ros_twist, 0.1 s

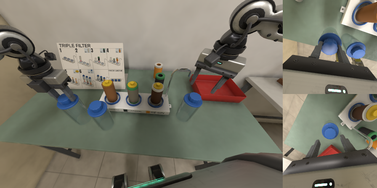R 330 -306 242, 0 0 -100, 78 63 0, 66. L 419 233 198, 0 0 -100, -23 -97 0, 46. Base. Head -12 48. Camera 117 -16 490, 66 -14 -74, -21 -98 0

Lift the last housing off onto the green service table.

right_twist: {linear: {x: 0.000, y: 0.000, z: 0.000}, angular: {x: 0.00, y: 0.00, z: 0.00}}
right_gripper: {position: 0.066}
left_twist: {linear: {x: 0.001, y: 0.001, z: -0.058}, angular: {x: 0.00, y: 0.00, z: 0.00}}
left_gripper: {position: 0.037}
cmd_vel: {linear: {x: 0.000, y: 0.000}, angular: {z: 0.00}}
head: {pan: 0.00, tilt: 0.00}
